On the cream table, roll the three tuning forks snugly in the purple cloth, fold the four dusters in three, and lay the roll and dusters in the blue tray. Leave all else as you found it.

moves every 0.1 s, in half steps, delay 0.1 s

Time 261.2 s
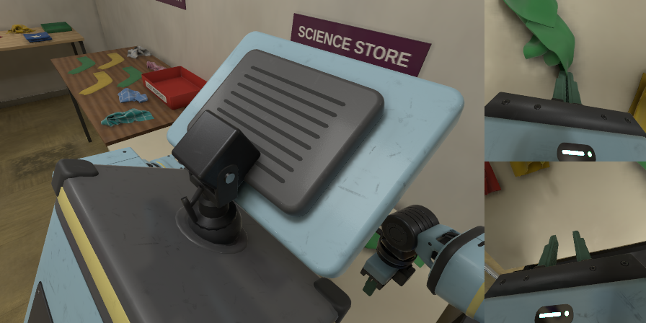C538 R577655329500600500582500557029e602589258 L585678386527588462419500441002e495615405

R507486495512498510500 L503454492509500507500
R508480493518498514500 L506434487514500508500
R508478493521496516500 L506428487514500509500e524440484
R509476495524496517500 L504420488515500511500e522432479
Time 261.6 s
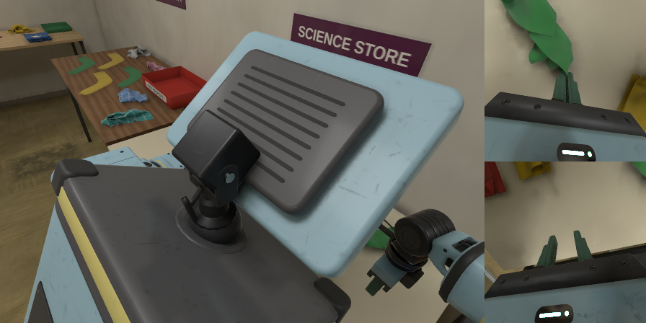C538 R578652328492599510581501559032e603591247 L586667384523592468419501441002e498606403

R510476494526496518503 L503416490516500513500
R509480495527496520500 L499420492515500511500
R507482495525496520500 L497422493514500509500
R505482496525498520500 L492420495514500509500
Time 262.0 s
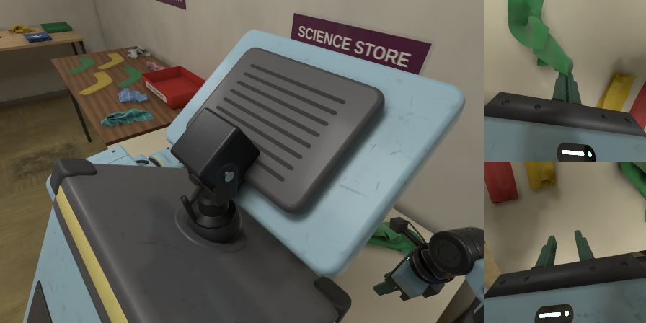C538 R580648326479594528579500561035e601595234 L587650382516597479419500441002e502593398

R505482496528500522500 L489418494512500510500
R505484496528500523500 L486418492512498510500e507442474
R507484497528498523503 L483418489512498510500
R507484497530498523500e485518456 L481418490512498510500
